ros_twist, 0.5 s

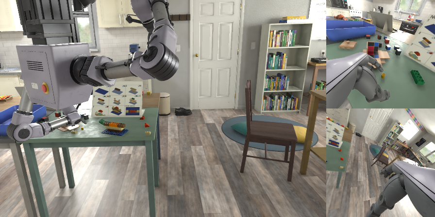R 278 -354 565, 0 0 -100, 100 0 0, 96, tips 15 -12 123, 26 105 124, 5 106 125, -16 106 122, -40 102 103. L 331 374 78, 67 -4 -74, 7 -99 11, 34, tips 14 -12 124, 23 -80 125, 5 -43 74, -11 -40 66, -27 -37 59. Base. Camera -571 -1009 668, 76 57 -31, 59 -81 -3

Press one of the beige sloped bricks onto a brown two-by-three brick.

right_twist: {linear: {x: 0.000, y: 0.000, z: 0.000}, angular: {x: 0.00, y: 0.00, z: 0.00}}
right_gripper: {position: 0.096}
right_thumb: {thumb_x: 0.000, thumb_y: 0.000, thumb_z: 0.000}
right_index: {index_x: 0.000, index_y: 0.000, index_z: 0.000}
right_middle: {middle_x: 0.000, middle_y: 0.000, middle_z: 0.000}
right_ring: {ring_x: 0.000, ring_y: 0.000, ring_z: 0.000}
right_little: {little_x: 0.000, little_y: 0.000, little_z: 0.000}
left_twist: {linear: {x: -0.063, y: 0.069, z: -0.038}, angular: {x: 0.00, y: -0.03, z: 0.67}}
left_gripper: {position: 0.034}
left_thumb: {thumb_x: 0.000, thumb_y: 0.000, thumb_z: 0.000}
left_index: {index_x: 0.000, index_y: 0.000, index_z: 0.000}
left_middle: {middle_x: 0.000, middle_y: 0.000, middle_z: 0.000}
left_ring: {ring_x: 0.000, ring_y: 0.000, ring_z: 0.000}
left_little: {little_x: 0.000, little_y: 0.000, little_z: 0.000}
cmd_vel: {linear: {x: 0.000, y: 0.000}, angular: {z: 0.000}}
